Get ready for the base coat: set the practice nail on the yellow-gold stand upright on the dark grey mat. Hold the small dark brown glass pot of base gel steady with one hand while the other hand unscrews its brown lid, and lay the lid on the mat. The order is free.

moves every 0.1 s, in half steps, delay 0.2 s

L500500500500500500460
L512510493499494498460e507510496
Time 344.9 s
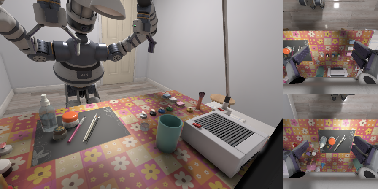C523 R426517375500600500585500553120e363482384 L500515434500600500584500553120e512483495

L534524483496486493460e514522494
L563542471493474488500e519528493
L586558459491464483460
L600566453490458478467
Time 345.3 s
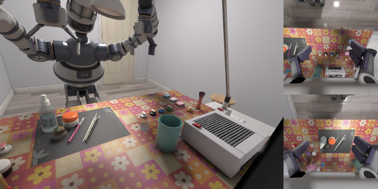C523 R426517375500600500585500553120e363482384 L504518432503600499581498558098e513485494

L607572449491454474500
L612570446492454472500
L614570447492452470500
L614568447492452470500
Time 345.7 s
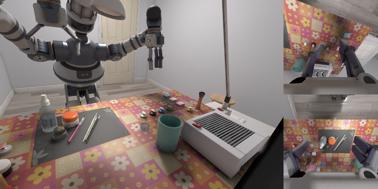C523 R426517375500600500585500553120e363482384 L522530423517599497562492578052e516490491

L614568449493452469500
L614568447493452469500
L614568447493452469500
L609564449494454471500
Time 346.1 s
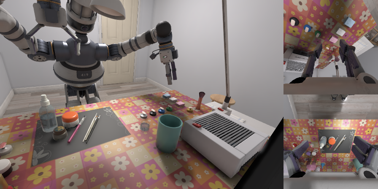C523 R426517375500600500585500553120e363482384 L544543413534594502533486594052e516494481

L600558453496458472500
L581552462497466476500
L556550473496478480500
L532542485496488486500
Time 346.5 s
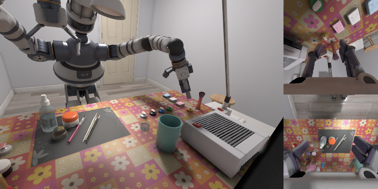C523 R426517375500600500585500553120e363482384 L564555404547588513501485599052e511504462

L515532492
L506522493
hold
hold
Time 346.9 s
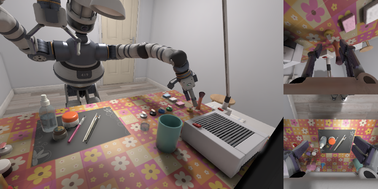C523 R426517375500600500585500553120e363482384 L569562402551585515492487599052e505514451

hold
L498516499500500500496
L497530497
L497540497
L499534498
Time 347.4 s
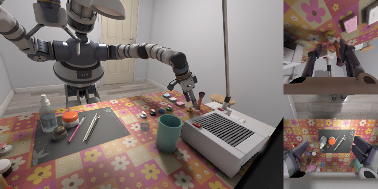C523 R426517375500600500585500553120e363482384 L569564402552584515492487599052e506515452

L500528500
L500520500
L500510500
hold
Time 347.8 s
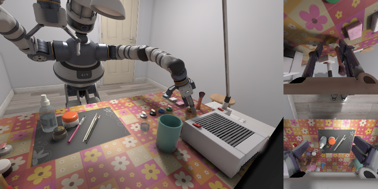C523 R426517375500600500585500553120e363482384 L569571401552584515492487599048e506518451

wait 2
L500502500
hold
L500504500
L502504501
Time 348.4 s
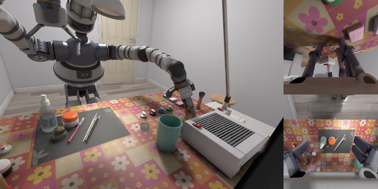C523 R426517375500600500585500553120e363482384 L569573401552584515492487599048e506518451

L502506501
L500500500
hold
hold
hold
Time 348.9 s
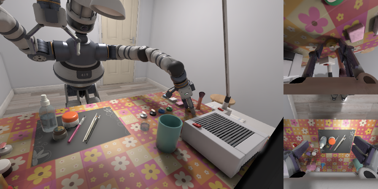C523 R426517375500600500585500553120e363482384 L569573401552584515492487599048e506518451

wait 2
L502500501
L503500503499502502478
hold
L504500501500500500500
L501500498
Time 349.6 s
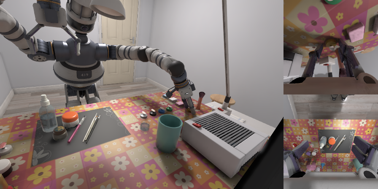C523 R426517375500600500585500553120e363482384 L569573401552584515493487599048e506518452

hold
hold
hold
hold
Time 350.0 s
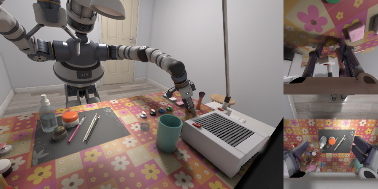C523 R426517375500600500585500553120e363482384 L569573401552584515493487599048e506519451

hold
L500500500
hold
hold
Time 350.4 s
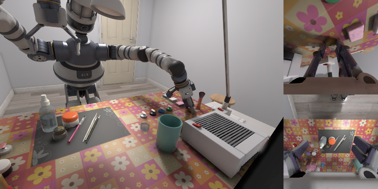C523 R426517375500600500585500553120e363482384 L569573402552584515493487599031e506519451

L500500500500500500493
hold
L500500500500500500504
hold
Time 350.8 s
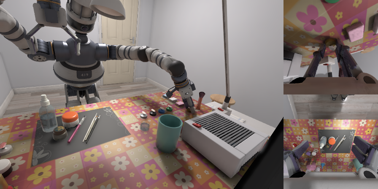C523 R426517375500600500585500553120e363482384 L569573402552584515493487599031e506518452

hold
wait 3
L499478498
L493454496500504500500
L468434482500514500500
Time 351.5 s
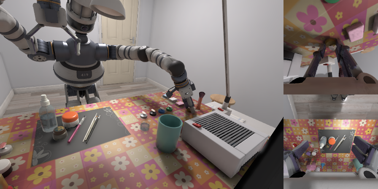C523 R426517375500600500585500553120e363482384 L569573402552584515493487599031e506518452

L438436471500526500500
L406456453499540502500
L385480444501550502500
L371498436501554502500
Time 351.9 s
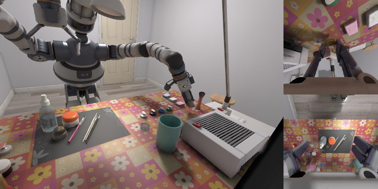C523 R426517375500600500585500553120e363482384 L564563398553584510501487599031e508510455

L367502435501556502500
L365502434501556502500
L367500435501556502500
L368500433499556502500
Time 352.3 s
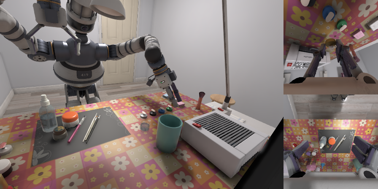C523 R426517375500600500585500553120e363482384 L541560387554584493534487593031e508502458

L368500433499556502500
L366500432499558502500
L367502435499556502500
L365502434499556502500
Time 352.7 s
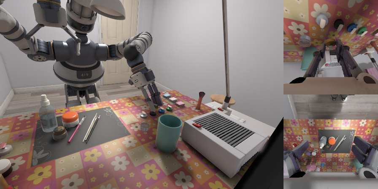C523 R426517375500600500585500553120e363482384 L517560375548584474565486575031e503499455

L367504435499556502500
L383518444499550502500
L401536453499542502500
L438552471498528501500
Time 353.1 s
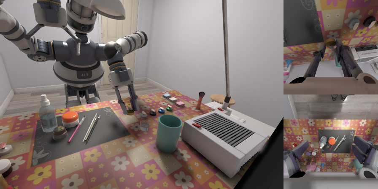C523 R426517375500600500585500553120e363482384 L492560363535584460587486547031e496500448

L469554484
L491546495
L498534499
L498518499
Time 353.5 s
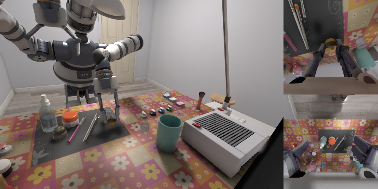C523 R426517375500600500585500553120e363482384 L479567356526584453595487530031e492504443

hold
L500502500
hold
hold
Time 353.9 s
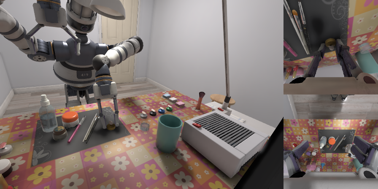C523 R426517375500600500585500553120e363482384 L478572356526584453595487529031e492507442

L500500500502500501514
hold
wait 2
L500500500
hold
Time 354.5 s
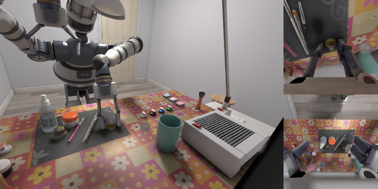C523 R426517375500600500585500553120e363482384 L478572356525585453595487529045e492507442

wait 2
R502508492500516500460 L500474500
R507516485500534500460 L500446500499500502515
R509526478500552500460 L494424507500492515500
R509530476500560500460 L492428514503484530500
R511532472500564500460 L485452521505476545500
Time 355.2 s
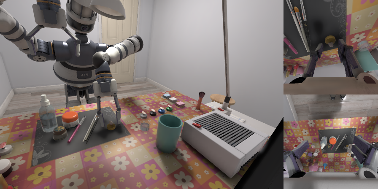C523 R426519374500600500589500545119e363482384 L478568356525585453595488529045e492505443

R513532472500566500471 L482480524505472554500
R511530472500566500500 L480498525505468558500
R511530472498566499500 L480500525507468559500
R511530470498566499500 L478500525507468559500
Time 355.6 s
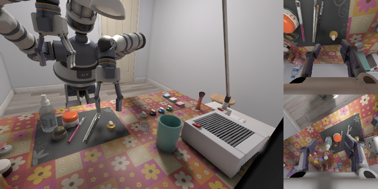C523 R428524369500600500599500511080e365483383 L476558359512589457592507539060e496502447

R513530471498568499500 L478500525507468561500
R513530472500568500500 L480502525505470560500
R511528472498568499500 L479500527505468560500
R511528472499566498500 L479500527505468560500
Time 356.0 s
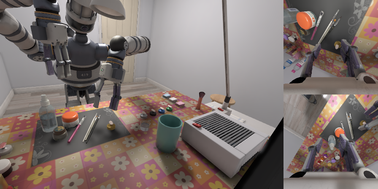C523 R431530363499600500592501462051e367485382 L471558364483590460570540559060e503507451

R511526472499566498500 L480498525507470561500
R511528470500568500500 L480498525507470561500
R511528470500568500500 L480498525507470561500
R513528472498566499500 L480498525505468560500
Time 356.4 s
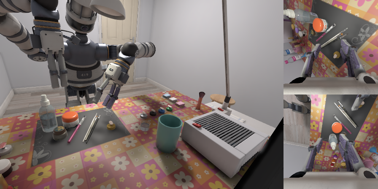C523 R433536358500600500567500426050e370486382 L467557369459580456537559572060e511513459

R511528472498566499500 L480498525505468560500
R511528472498568499500 L480498525505468560500
R511528470500568500500 L482498524505470560500
R511526470498566499500 L482498524505470560500
